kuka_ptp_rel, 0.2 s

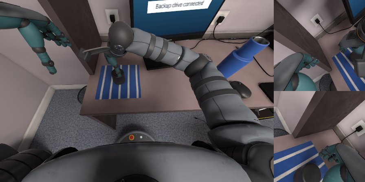R joints 80 10 -69 101 -128 89 -127, 441 94 116, 0 0 -100, 87 50 1, 89, tips 14 -5 124, 21 98 126, 4 99 126, -13 100 122, -28 99 105. L joints 113 67 -63 125 93 -104 57, 357 217 261, 0 0 -100, -100 0 0, 96, tips 15 12 123, 21 -106 124, 4 -106 125, -13 -107 122, -28 -104 102. Torso joints 561. Camera 120 -1 444, 49 -2 -87, -4 -100 0

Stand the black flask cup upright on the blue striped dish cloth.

R: PTP_REL {A1 2.50, A2 -0.08, A3 1.81, A4 1.85, A5 2.68, A6 3.06, A7 1.33}
R: GRIP(88.9)
